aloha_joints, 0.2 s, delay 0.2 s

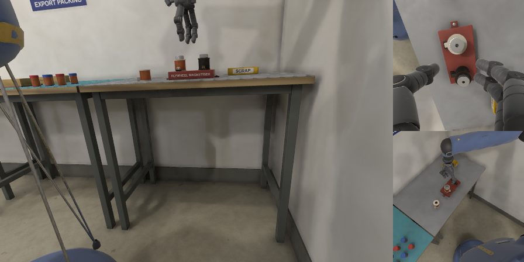R joints 116 13 -111 98 -72 22 152, 750 55 974, 0 0 -100, 93 37 0, 67, tips 0 -48 177, 15 42 178, -15 42 178. Torso joints 604. Base. Camera 107 -602 845, 68 66 -31, 69 -73 -5
[2.018, 0.234, -1.942, 1.709, -1.250, 0.387, 2.653, 0.44, 0.000, -0.048, 0.177, 0.015, 0.042, 0.178, -0.015, 0.042, 0.178, 0.604, 0.000, 0.000, 0.000]

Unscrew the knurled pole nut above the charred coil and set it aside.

[1.981, 0.291, -1.958, 1.670, -1.274, 0.354, 2.848, 0.31, 0.000, -0.033, 0.174, 0.015, 0.032, 0.177, -0.015, 0.032, 0.177, 0.605, 0.000, 0.000, 0.000]
